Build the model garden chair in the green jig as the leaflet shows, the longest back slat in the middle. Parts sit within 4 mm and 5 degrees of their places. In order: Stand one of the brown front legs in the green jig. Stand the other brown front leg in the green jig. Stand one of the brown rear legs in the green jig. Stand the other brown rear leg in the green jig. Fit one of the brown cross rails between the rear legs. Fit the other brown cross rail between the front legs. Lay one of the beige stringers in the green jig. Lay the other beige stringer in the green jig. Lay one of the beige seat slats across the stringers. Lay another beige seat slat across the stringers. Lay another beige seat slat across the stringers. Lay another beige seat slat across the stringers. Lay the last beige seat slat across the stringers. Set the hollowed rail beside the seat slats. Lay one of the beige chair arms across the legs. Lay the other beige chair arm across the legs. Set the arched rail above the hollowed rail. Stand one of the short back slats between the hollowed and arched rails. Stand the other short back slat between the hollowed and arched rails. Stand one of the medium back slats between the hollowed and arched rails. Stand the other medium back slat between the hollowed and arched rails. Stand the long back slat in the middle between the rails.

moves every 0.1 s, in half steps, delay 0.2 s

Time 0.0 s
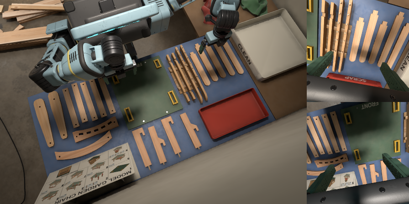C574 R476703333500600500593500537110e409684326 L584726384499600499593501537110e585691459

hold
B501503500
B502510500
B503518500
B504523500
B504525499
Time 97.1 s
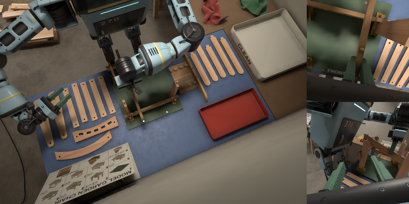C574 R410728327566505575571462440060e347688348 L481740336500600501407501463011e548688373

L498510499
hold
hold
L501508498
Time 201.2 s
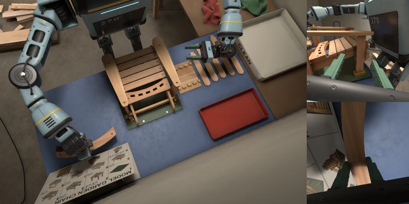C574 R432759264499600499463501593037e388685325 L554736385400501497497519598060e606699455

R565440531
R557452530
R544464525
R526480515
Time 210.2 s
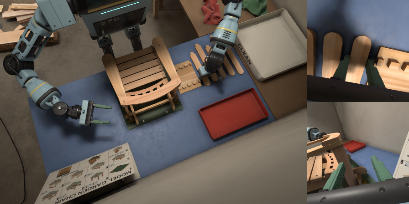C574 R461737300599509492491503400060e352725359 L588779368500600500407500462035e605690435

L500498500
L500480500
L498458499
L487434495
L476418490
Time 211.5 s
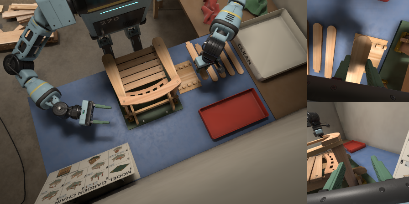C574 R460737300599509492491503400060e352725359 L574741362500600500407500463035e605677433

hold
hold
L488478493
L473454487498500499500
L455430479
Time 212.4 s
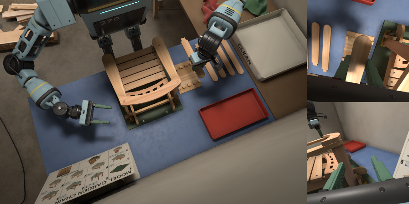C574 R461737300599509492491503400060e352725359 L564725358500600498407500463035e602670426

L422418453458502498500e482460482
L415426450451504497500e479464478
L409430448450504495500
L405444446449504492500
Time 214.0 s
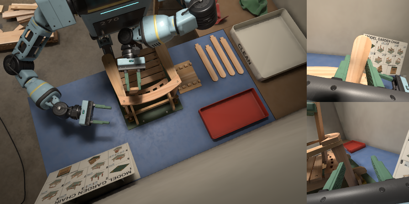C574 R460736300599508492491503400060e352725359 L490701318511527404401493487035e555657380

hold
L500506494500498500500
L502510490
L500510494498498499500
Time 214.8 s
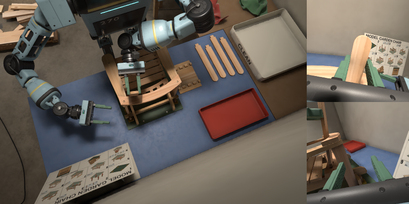C574 R461737300599509492491503400060e352725359 L490705316512526404401493485035e554660379

L498510504
L499508502
hold
hold
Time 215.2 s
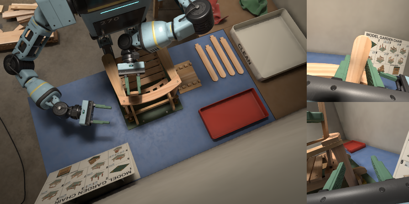C574 R461737300599509492491503400060e352725359 L490706317512526404401493486035e554661378

L500498500
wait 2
L499504502
L499508502
L498512504
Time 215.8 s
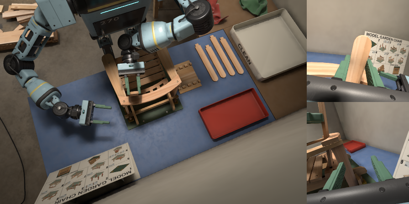C574 R461737300599509492491503400060e352725359 L490707317512526404401493485035e554661378

L498510504
L499506502
L500502500500500500515
L500502500500500500511
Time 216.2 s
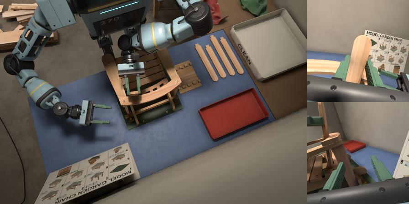C574 R461737300599509492491503400060e352725359 L490709317512526404401493486035e553663378

hold
hold
hold
hold
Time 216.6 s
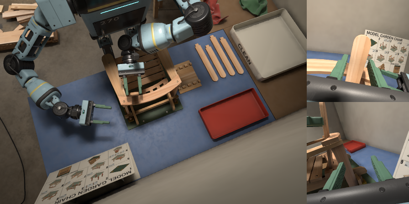C574 R461737300599509492491503400060e352725359 L490709317512526404401493486046e553663377

L501478507e504482506
L504458517e510468513
L517452527502500501500e521464522
L534460533504500502500e544466531
L561478542507500503500e565474542
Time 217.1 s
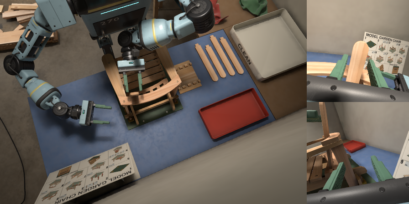C574 R461737300599508492491503400060e352725359 L491704320512526404401493486046e554660379

L584496548514498503503e587486557
L598508551522498505500e601492576
Re502498501 L603520555529498508496e605498593
L605530554533498509500e599508606
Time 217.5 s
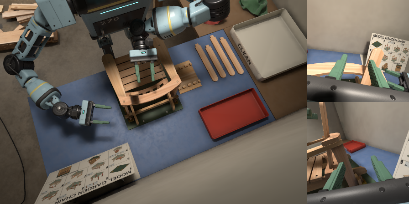C574 R460736300599509492491503400060e352725359 L506700329512534407402492485049e568654388

L605538554533498509500e593512616
L604538553533498509500
L602544553534496507500
L601554550534496507500e548530609
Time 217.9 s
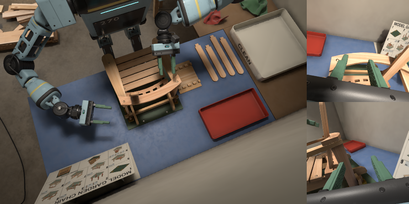C574 R461737300599509492491503400060e352725359 L529707341510556418402490481045e590655411

L598558547534496507500
L596562546534496507500
L595566548534496507500
L593570547534496507500e509532567
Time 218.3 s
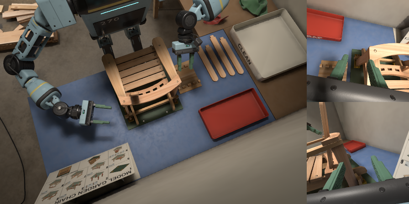C574 R461737300599509492491503400060e352725359 L548717351508574433403489477045e603662436

L592572544534496506500
L590572544533496505500
L590574544534496506500
L592572544534494506500
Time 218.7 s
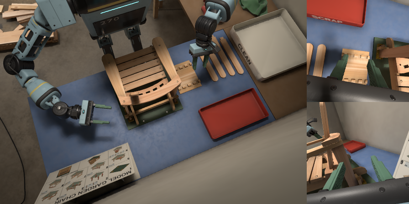C574 R460737300599509492491503400060e352725359 L571734362505590457405491471045e606670451

L590572544533494505500
L590572544533496505500
L588570543531496504500e502526490
L585572539527496502500
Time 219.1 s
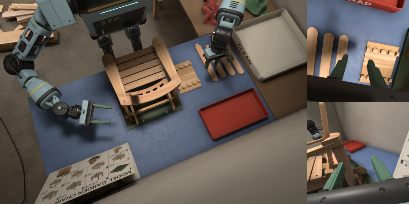C574 R461737300599509492491503400060e352725359 L591750371501598481406495465045e607676455

L581570535519498501500
L561558525511498500500
L538546518
L519524508501500498500
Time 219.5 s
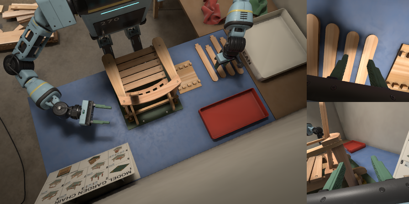C574 R461736300599509492491503400060e352725359 L610766379499600498407498463045e607681452

hold
L501500498
hold
hold
hold
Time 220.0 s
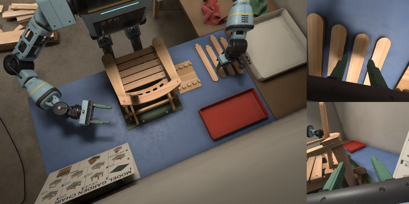C574 R461737300599509492491503400060e352725359 L613770381500600499407499463045e607682451

L498512499
L498524499
L500530500
L501528498
L499526497
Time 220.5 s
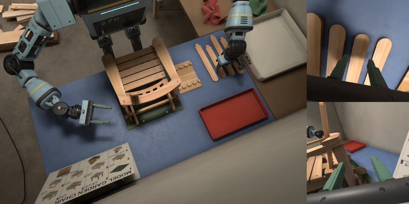C574 R461737300599509492491503400060e352725359 L613773381500600499407499463045e607683450

L500522500
L499512502
hold
L500500500
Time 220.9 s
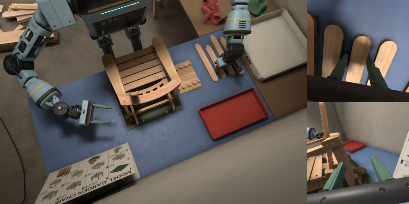C574 R461737300599509492491503400060e352725359 L613779380500600499407499462045e607685448

L501500498502500501460
L500500500502500501460
L500500500500500500460
hold
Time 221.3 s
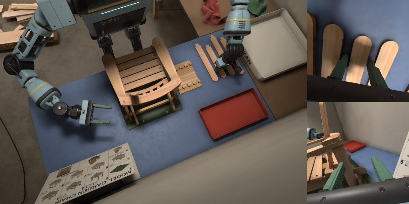C574 R461737300599509492491503400060e352725359 L613779381500600500407499462040e607685447

L500496500
L500480500
L498460499
L493438497
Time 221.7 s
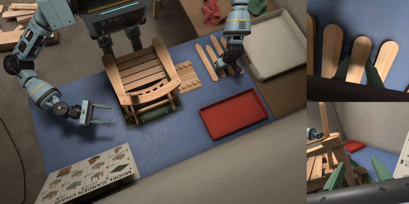C574 R461737300599509492491503400060e352725359 L613779381499600500407499462035e607685447

L487420495e500474522
L480408492e499472517
L474402489e499476513
L471406490e499478513
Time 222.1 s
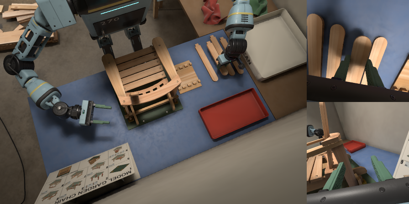C574 R461737300599509492491503400060e352725359 L612766380500600499407499463035e607681452

L472412489e498476504
L476432490
L481452492
L491478496
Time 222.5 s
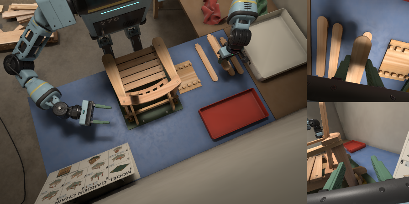C574 R461737300599509492491503400060e352725359 L606745378500600499407500463035e607676454

L497494497
L500500500
L500500500
L498496499
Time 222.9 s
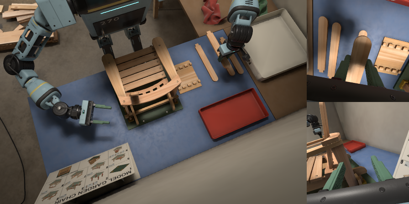C574 R461737300599509492491503400060e352725359 L603739377500600500407500463035e607675454

L490476494
L479452489498500499500
L465428481
L453410477495500496500
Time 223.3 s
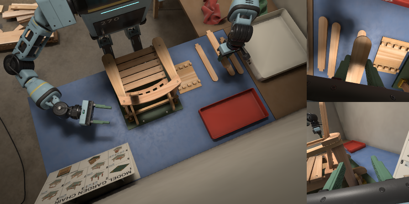C574 R461737300599509492491503400060e352725359 L602735376500600499407499463035e607674453

L446402469484496487500e493462486
L442404463472494480500e493458497
L439408460461494473500
L434412456456492469500
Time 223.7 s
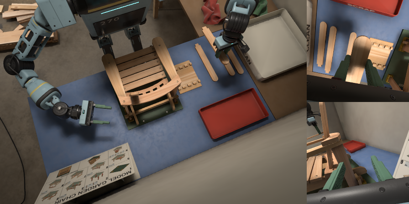C574 R461737300599509492491503400060e352725359 L591715370507599490408503461035e606668451

L427418453456492469500
L422422448456494471500
L418430447455494473500e472440443
L414436447453494472500
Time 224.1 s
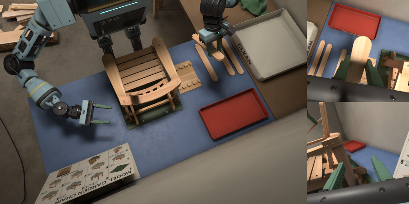C574 R461737300599509492491503400060e352725359 L578698362528589464411509455035e603659447

L410440446454494470500
L406446444453494472500e432438397
L402456445452496474500e416444390
L399466446456498475500e401454388
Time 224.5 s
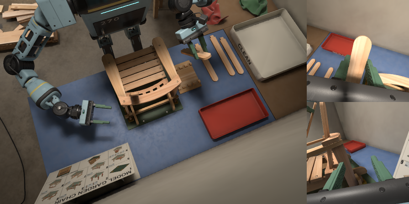C574 R461736300599509492491503400060e352725359 L556682349549559436417511446035e595645430

L398482449467498480500e393468391
L399502452479498487500e392486399
L416534463490500494500e403496421
L440566478e418504441
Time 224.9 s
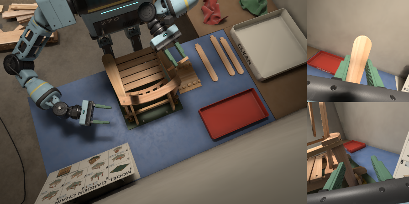C574 R461737300599509492491503400060e352725359 L534677338558530424420508441035e573635406

L475588492e444512458
L507598499e466520467
L522584498e486526475
L522558494
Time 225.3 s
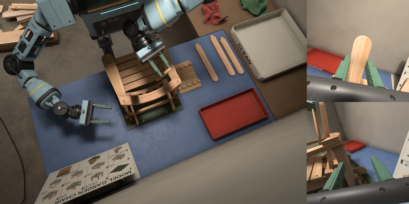C574 R460737300599509492491503400060e352725359 L523692333559526424420508441035e555636392

L513532495
hold
L499500502
hold
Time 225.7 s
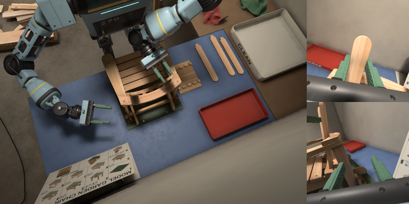C574 R461737300599509492491503400060e352725359 L527703332559527424420508441035e554641388

L501502498
L502504494
L505508493
L504508495499498502500
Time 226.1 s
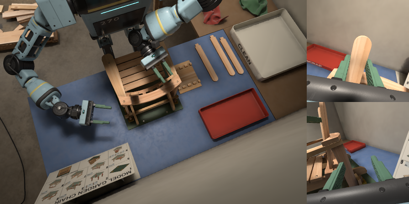C574 R461737300599509492491503400060e352725359 L527703332559527424420508441035e554641388

L501508498
L499508502500500500500
L498508504
L498510504
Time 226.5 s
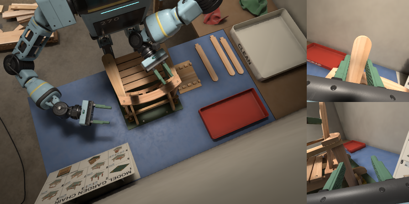C574 R461737300599509492491503400060e352725359 L528705331559527424420507440035e555642387

L499510502
L499506502
hold
L500500500
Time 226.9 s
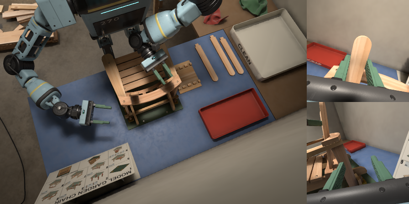C574 R461737300599509492491503400060e352725359 L527707332559527424420507440035e554644386

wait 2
L499504502
L499510502
L498512504
L498510504
L499506502
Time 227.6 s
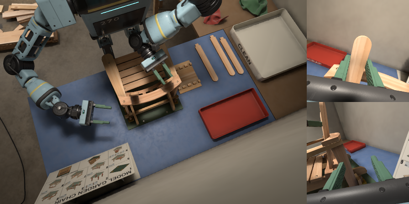C574 R461737300599509492491503400060e352725359 L527708332559527424420507440035e554645385

L500502500500500500514
L500502500500500500511
hold
hold
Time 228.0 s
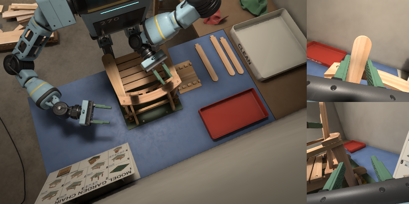C574 R461737300599509492491503400060e352725359 L527709333559527424420507440037e554646385

hold
hold
L493478506
L490458513e497466518
L500454522502500501500e511466526
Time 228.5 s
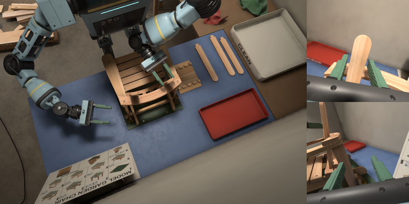C574 R461737300599509492491503400060e352725359 L527709333559527424420507440046e554646384

L514466529505500504500e529470534
L541492538514500508500
L563518546523502512500
L581542551533502520500
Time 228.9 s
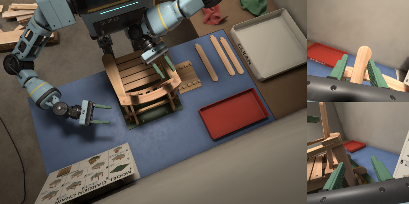C574 R460737300599508492491503400060e352725359 L528701338558530425420507441046e556639390

L589560552541502526504e618518598
L591570546545504527500
L589576541547504528500e607564607
L587580536546504530500e596590602
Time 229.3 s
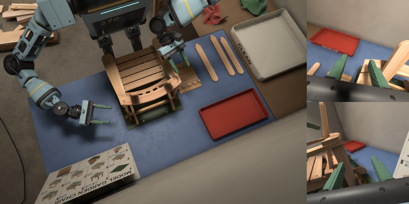C574 R461737300599509492491503400060e352725359 L547711349550558436417510445050e579641406

L587584531546506530500e574590593
L586586529546508530500
L584584526544508529500
Re502500501 L583582525544508531500e522556537
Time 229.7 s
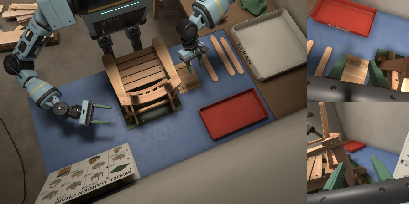C574 R461737300599509492491503400060e352725359 L566729356531586460413509452050e599657429

L580584526544508531500e515554517
L582584527537508526500e507540503
L581584524528506520500
L580580522514504512500
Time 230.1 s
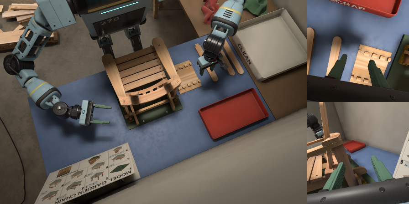C574 R461737300599509492491503400060e352725359 L584747362507599490409503459050e605670437

L575578518505502504500
L557566515
L536552508e502532501
L516528502
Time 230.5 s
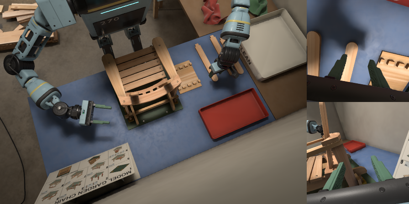C574 R461737300599509492491503400060e352725359 L601765366499600500408499461050e605678436

hold
L501496498
hold
L500502500
